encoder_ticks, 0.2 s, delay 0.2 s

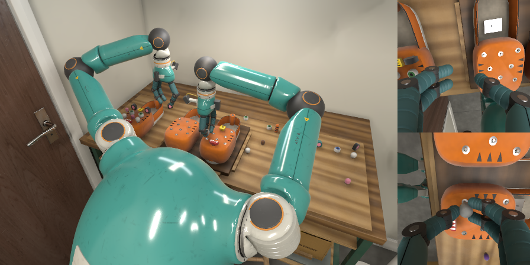R joints 131 25 -64 96 107 -99 88, 352 105 138, 0 0 -100, 97 26 0, 10, tips 0 -13 145, 12 14 147, -12 13 146. L joints 129 100 -73 120 -60 105 -37, 378 311 183, -1 0 -100, 1 -100 0, 30, tips 0 24 145, 12 -23 146, -12 -23 146. Torso joints 393. Base. Camera -213 -284 678, 62 47 -62, 58 -81 -3
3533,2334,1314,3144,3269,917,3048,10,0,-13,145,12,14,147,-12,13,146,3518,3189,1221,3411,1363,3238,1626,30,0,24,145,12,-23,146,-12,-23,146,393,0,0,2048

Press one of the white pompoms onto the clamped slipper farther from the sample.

3516,2332,1303,3160,3252,932,3055,0,0,-7,143,12,9,145,-12,9,145,3518,3189,1221,3411,1363,3238,1626,30,0,24,146,12,-23,146,-12,-23,146,394,0,0,2048
